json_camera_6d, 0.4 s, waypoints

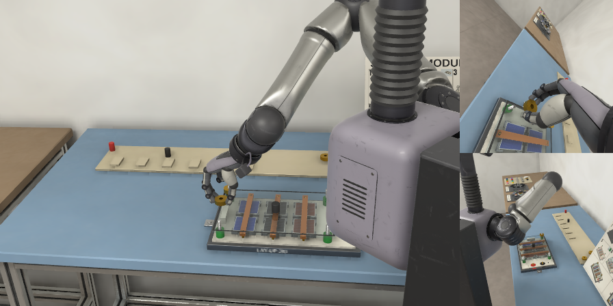R -18 92 1131, 4 89 46, -87 -20 46, 20, tips 12 22 104, 20 55 105, 5 56 105, -8 36 47. Base. Camera 694, -5 -89 -45
{"arm": {"position": [-0.018, 0.092, 1.131], "rotation": [-0.500, 0.419, -0.758, -0.865, -0.202, 0.459], "gripper": 0.020, "thumb": [0.012, 0.022, 0.104], "index": [0.020, 0.055, 0.105], "middle": [0.005, 0.056, 0.105], "ring": [-0.008, 0.036, 0.047]}, "base": [0.000, 0.000, 0.000]}

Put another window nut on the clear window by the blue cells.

{"arm": {"position": [-0.025, 0.110, 1.127], "rotation": [-0.406, 0.425, -0.809, -0.913, -0.155, 0.377], "gripper": 0.005, "thumb": [0.014, 0.033, 0.102], "index": [0.020, 0.050, 0.104], "middle": [0.005, 0.050, 0.104], "ring": [-0.008, 0.035, 0.048]}, "base": [0.000, 0.000, 0.000]}
